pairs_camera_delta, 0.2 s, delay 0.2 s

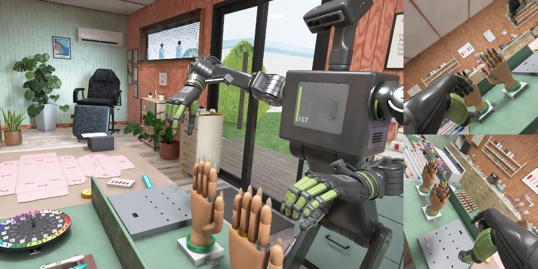R -55 -10 772, -13 99 7, -44 1 -90, 48, tips 15 4 124, 15 89 125, 7 44 74, -10 40 66, -21 39 60. L 191 165 534, -67 74 -5, 67 64 38, 47, tips 15 -16 124, 21 -77 125, 4 -78 125, -13 -78 122, -27 -80 109. Camera 1218, 6 -98 -21

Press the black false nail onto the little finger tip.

done
